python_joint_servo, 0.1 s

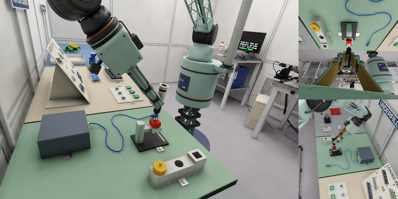R joints -31 58 69 19 89 -149, 655 496 175, -65 0 -76, -9 -99 8, 23. Torso joints 149. Camera 897 906 394, -43 -80 -42, -90 43 10
arm.servo_j([-0.532, 1.018, 1.197, 0.331, 1.560, -2.607])
arm.gripper.move(0.023)
torso.move(0.149)

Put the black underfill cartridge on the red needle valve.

arm.servo_j([-0.493, 1.046, 1.190, 0.413, 1.588, -2.665])
arm.gripper.move(0.019)
